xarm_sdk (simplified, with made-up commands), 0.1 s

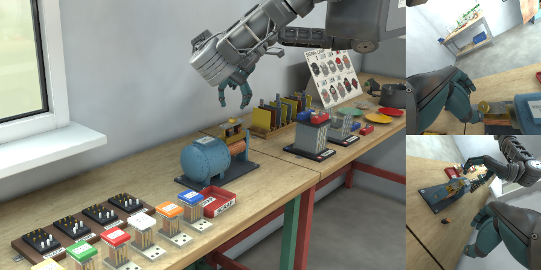R 539 -112 245, 39 11 -92, -17 98 4, 46, tips 15 16 124, 21 77 125, 4 77 125, -12 78 122. L 404 81 239, -1 -1 -100, 91 42 -1, 49, tips 15 -15 124, 21 -79 125, 4 -79 125, -12 -80 122. Base. Camera -537 1266 707, 63 -69 -36, -74 -68 2
right.set_servo_cartesian([539.2, -112.1, 245.2, 177.4, 23.6, -171.0])
right.set_gripper_position(407)
right.move_thumb(14.8, 16.3, 124.3)
right.move_index(21.0, 77.3, 125.0)
right.move_middle(4.1, 77.4, 125.0)
right.move_ring(-12.4, 78.3, 121.7)
left.set_servo_cartesian([404.3, 80.6, 239.0, -179.2, 0.2, 115.0])
left.set_gripper_position(435)
left.move_thumb(15.0, -14.6, 124.3)
left.move_index(21.0, -78.9, 125.3)
left.move_middle(4.1, -78.7, 124.8)
left.move_ring(-12.5, -79.5, 121.7)
base.move(0.0, 0.0, 0.0)

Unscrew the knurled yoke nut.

right.set_servo_cartesian([539.3, -112.1, 245.3, 177.3, 23.6, -171.0])
right.move_thumb(15.5, 16.2, 123.9)
right.move_index(20.9, 77.5, 125.1)
right.move_middle(4.1, 77.3, 124.8)
right.move_ring(-12.5, 78.1, 121.7)
left.set_servo_cartesian([404.3, 82.1, 215.0, -179.2, 0.2, 99.0])
left.set_gripper_position(438)
left.move_thumb(15.1, -14.3, 124.3)
left.move_index(21.0, -79.1, 125.3)
left.move_middle(4.1, -78.8, 124.8)
left.move_ring(-12.4, -79.7, 121.7)
base.move(0.0, 0.1, 0.0)
